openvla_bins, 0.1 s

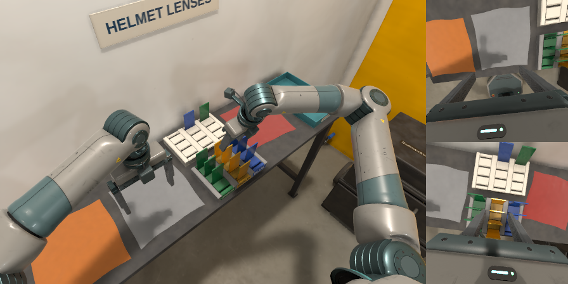R 61 1 882, -22 41 88, 77 -48 42, 64. L -178 146 717, -1 65 76, 77 -48 42, 128. Base. Camera 829, 1 -65 -76

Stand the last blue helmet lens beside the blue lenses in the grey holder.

120 121 134 128 128 128 128 128 128 128 128 128 128 255 128 128 128
